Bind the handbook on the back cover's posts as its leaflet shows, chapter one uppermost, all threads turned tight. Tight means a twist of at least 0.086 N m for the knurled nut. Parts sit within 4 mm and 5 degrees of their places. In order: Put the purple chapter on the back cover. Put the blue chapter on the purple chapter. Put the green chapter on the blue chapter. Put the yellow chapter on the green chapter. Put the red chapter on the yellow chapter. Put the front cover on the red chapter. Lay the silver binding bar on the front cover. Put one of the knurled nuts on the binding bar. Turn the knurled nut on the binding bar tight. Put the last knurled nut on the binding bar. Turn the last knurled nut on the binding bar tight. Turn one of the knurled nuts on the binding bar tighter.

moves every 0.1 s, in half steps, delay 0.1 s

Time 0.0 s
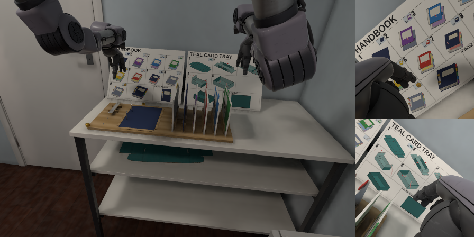C529 R567554454500600500509500600096t515488623i526605624m505606625r484606622l460602603e554524351 L432578498500600500491500400096t515512623i526395624m505394625r484394622l460398603e425523393

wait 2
Lr501511501l500502501
Lr504542494l505524507
Lr505563467l511553495
Lr503551447l512561467
Lr501523457l507539453
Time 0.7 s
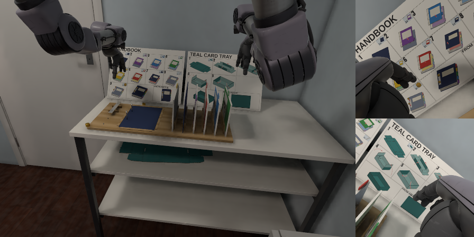C529 R567554454500600500509500600096t515488623i526605624m505606625r484606622l460602603e554524351 L432578497500600500491500400096t515512623i526395624m505394625r488437614l466425610e425523393

Lr500504479l502511465
Lr500501493l499498485
Lr500500495l500499494
R492500498502502507500t500503501i500497501m500496500r500496500l501497501 L499500497501502498500t500497501i500503501m500504500
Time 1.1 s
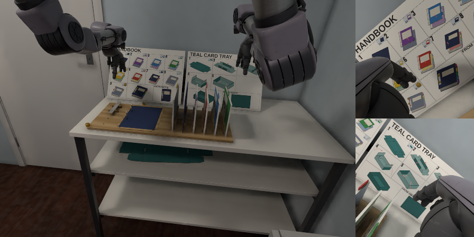C529 R567554454500600500509500600096t515488623i526605624m505606625r484606622l460602603e554524351 L432578497500600500491500400096t515512623i526395624m505394625r489461570l473463563e425523393

R483500494506504521500t500507501i499493501m500493500r501493500l501495503 L497500495501504496500t500493501i499507501m500507500r500499498
R475500492509506530500t500510501i499490501m500490500r501490500l502493503 L492500485502510492500t500490501i499510501m500510500
R473500493512508533500t500511500i499490500m500489500r501490500l501494503 L488502471506516489500t500489501i499510500m500511500
R471500493512508533500t500510500i499490500m500489500r501490500l501495502 L483502450507522485500t500490500i499510500m500511500
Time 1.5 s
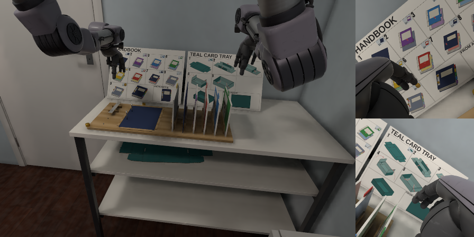C529 R563553453485599505513497599085t515497624i525596626m505598625r485597622l462596606e559522346 L431578496504600501486502401086t515504624i525404626m505402625r489460566l473463560e422525390

R473502491510508533500t500511500i499490500m500489500r501489500l501494502 L479502428508526482500t500489500i499510500m500511500
R473502493510508533500t500511500i499490500m500489500r501489500l502492502 L481500410509528480500t500489500i499510500m500511500
R471502493510508533500t500511500i499490500m500489500r501489500l502491502 L483502398508526482500t500489500i499510500m500511500
R471502493510508533500t500511500i499489500m500489500r501489500l502490501 L485502390507524484500t500489500i499510500m500511500
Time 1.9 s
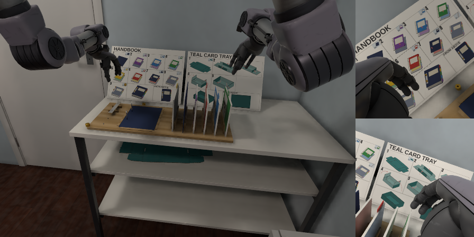C529 R558553452466593512519494598062t515508624i524585626m505585625r486585622l463589609e562520341 L428578483515599505471510405062t515492625i524415626m505415625r489460566l473463560e416531378

R473502491511508531500t500510500i499489500m500489500r501489500l502490500 L486502388505520485500t500490500i499511500m500511500
R473502493513508532500t500509500i499489500m500489500r501489500l502490500 L488502389504518487500t500491500i499505500m500505500
R471504493512506533500t500509500i499489500m500489500r501489500l502490500 L486502388504516487500t500498500i499506500m500505500
R471506493510506533500t500509500i499493500m500495500r500495500l502490500 L488502387504516487500t500497500m500503500
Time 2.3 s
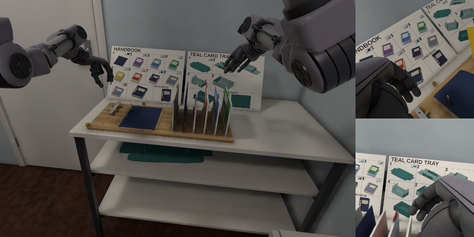C529 R550553451445580523527491596033t515522624i523570626m505570625r487570622l466575610e564518333 L426578458526596508457519412037t515479625i523427626m505427625r489460566l473463560e404535350

R471504493510508533500t500508500i499494500m500495500r500495500l502491500 L491502386504514489500t500497499i500503499m500502499
R469504492510508533500t500503499i500495499m500498499r500497500l501496500 L492502384503514490500t501487497i499507498m500506498r500500498l500499498
R471504493510508533500t501514496i499490497m500493498l501497500 L492502384501512490500t500498500i500501500m500501500r500501500l500499500
R471504493510508533500t500501500i500500499m500498500 L490502387501512490500t500496500i500503500m500502500r500500499l500500499
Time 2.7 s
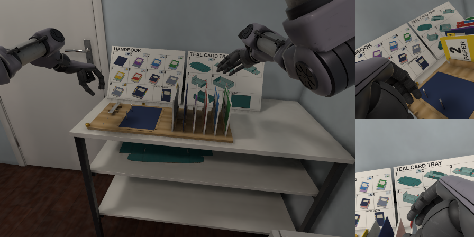C529 R543554449429563531533491594018t515530624i522562625m505564625r488564622l468565610e562518329 L424578434534594508450525417024t516472623i522433624m505432624r489460565l473462559e394530329

R471504493511508531500t500505499i500498499m500499500 L490502387503512490500t499505501i500497501m500498501r500500501l500500501
R471506493511506531500t501510497i500496499m500498500 L493502386502512492500
R469506492510506533500t500498501i500502501m500500501 L493502386502510492500l500500501
R468504494510508533500t499494502m500501501 L494502395502508492500
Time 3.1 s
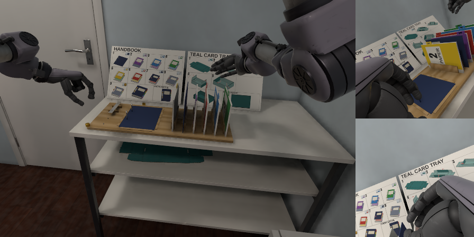C529 R537554448420546538539492592007t516537622i521558624m505561625r488563622l468564610e560519327 L423578414539592507446529421028t515474624i522432625m505431625r489460566l473462559e385522314

R469506492510508533500 L494502403500508494500
R468506494510506533500i500502501 L496500427499506496500
R470504495510506533500i500501500 L499500451501504496500
R468504494510508533500 L500500475
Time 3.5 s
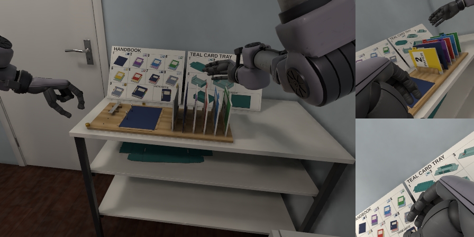C529 R531554447414523545546495589015t515532624i522562625m505562626r488563622l468564610e558520326 L422578394542590506443532424030t515476624i522431626m505431625r489460566l473462560e377510301

R466504493510508533500
R476502496509504524500
R490498499505502512500
hold
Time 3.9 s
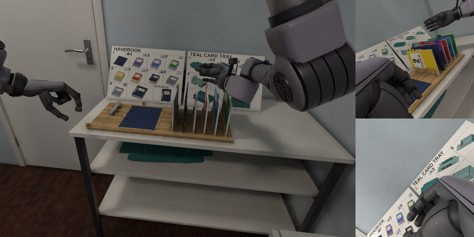C529 R524554446414500551551500586016t515531624i522562625m505562626r488563622l468564610e553523327 L422578391543590506443533425030t515476624i522431626m505431625r489460566l473462560e375508299

hold
hold
B501502498
B502506492
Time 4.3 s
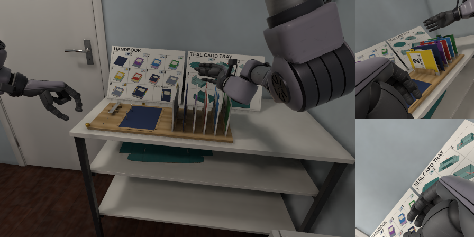C529 R524554446414500551551500586016t515531624i522562625m505562626r488563622l468564610e553523326 L422578391543590506443533425030t515476624i522431626m505431625r489460566l473462560e375508299

B505511483
B508517474
B511523466
B513529458
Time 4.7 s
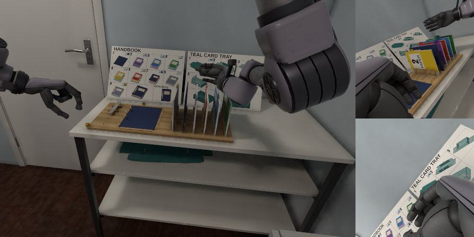C529 R525554445417500556556500583016t515531624i522562625m505562626r488563622l468564610e548523325 L420578396544590504439533428030t515476624i522431626m505431625r489460566l473462560e370508305

B515534450
L497500501 B518539444
B520543437
B523547430
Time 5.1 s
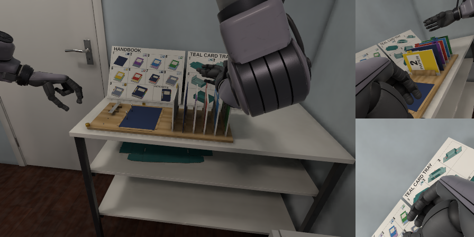C529 R526554442428500569569500572016t515531624i522562625m505562626r488563622l468564610e527523319 L414579411544590496427533439030t515476624i522431626m505431625r489460566l473462560e348508332

B525550425
B526552422
B528555417
B528557415
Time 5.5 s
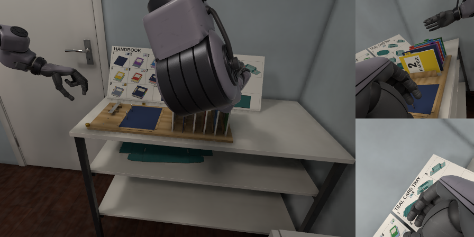C529 R527554438442500581581500558016t515531624i522562625m505562626r488563622l468564610e508523317 L411579429542590488417533455030t515476624i522431626m505431625r489460566l473462560e333508360

B529558413
B529557414
B530557414
B529558414
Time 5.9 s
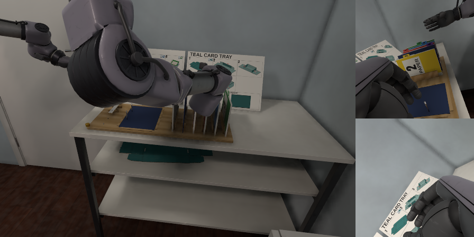C529 R527554432464501593593500536016t515531624i522562625m505562626r488563622l468564610e479523320 L413579453538590478408533477030t515476624i522431626m505431625r489460566l473462560e320508404

B528556417
B528555417
B526552421
B524549427
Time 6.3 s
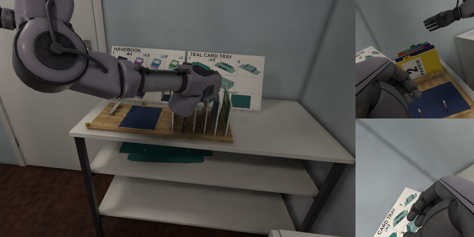C529 R526554428490500600600500510016t515531624i522562625m505562626r488563622l468564610e446523334 L421578478531590469406533502030t515476624i522431626m505431625r489460566l473462560e319508461

B522545433
B520542437
R501500503 B518538444
B515533451
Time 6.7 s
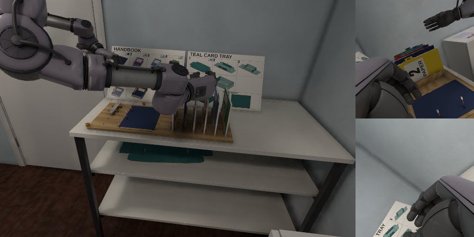C529 R524554425506500600600500494016t515531624i522562625m505562626r488563622l468564610e433523343 L429578491525590464407533517030t515476624i522431626m505431625r489460566l473462560e325508487

B513528459
B510522468
B507517475
B504510484
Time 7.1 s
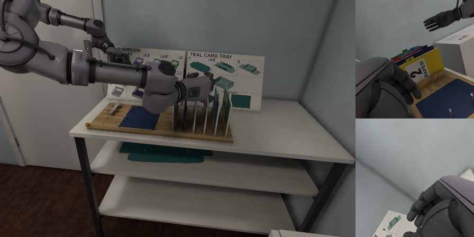C529 R523554423518500598598500482016t515531624i522562625m505562626r488563622l468564610e420523355 L436578500521590462410533528030t515476624i522431626m505431625r489460566l473462560e334508512

B502505493
hold
hold
hold
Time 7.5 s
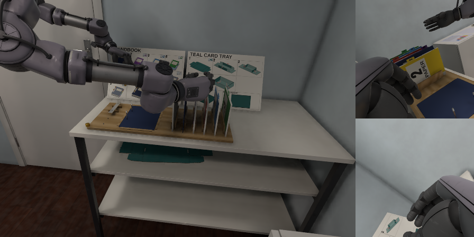C529 R523554422520500598598500480016t515531624i522562625m505562626r488563622l468564610e419523356 L437578501520590461410533529030t515476624i522431626m505431625r489460566l473462560e335508515

hold
hold
R500504500 L500504500
R500514500e500514500 L500514500e500514500
R500532500e500532500 L500532500e500532500
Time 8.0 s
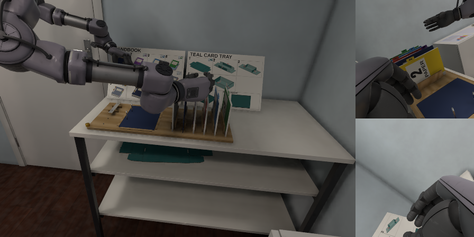C529 R523554422520500598598500480016t515531624i522562625m505562626r488563622l468564610e420523356 L437579501520590461410533529030t515476624i522431626m505431625r489460566l473462560e335508515

R500548500e500546500 L500548500e500546500
R500556500e501550504 L500556500e503550499
R500550500e501546503 L500550500e503548499
R500546500e500544500 L500546500e502544501
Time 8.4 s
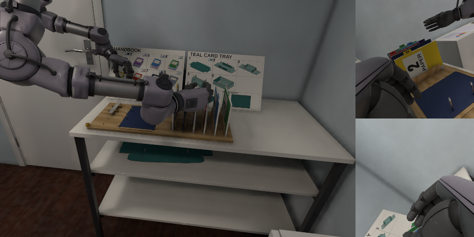C529 R523564423520500598598500480016t515531624i522562625m505562626r488563622l468564610e420531357 L437589501520590461410533529030t515476624i522431626m505431625r489460566l473462560e335516514

R500544500e500542500 L500544500e500544500
R500540500e499542497 L500540500e499542502
R500526500e499536491 L500526500e495534503
hold
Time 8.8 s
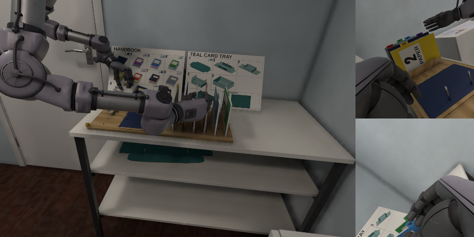C529 R523573423520500598598500480016t515531624i522562625m505562626r488563622l468564610e420540357 L437597501520590461410533529030t515476624i522431626m505431625r489460566l473462560e336525514

hold
hold
hold
hold
